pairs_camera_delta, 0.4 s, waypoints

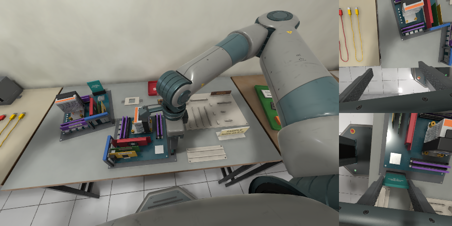R 12 101 515, 0 62 79, -10 -78 61, 65. L -555 9 320, 0 62 79, 97 -18 14, 128. Base. Head -12 52. Camera 564, 0 -62 -79

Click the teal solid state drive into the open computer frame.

R: position x=+0 y=+8 z=+10 grip=-11 | L: position x=+1 y=+0 z=+0 | base forward=+0 left=+0 turn_left=+0.0
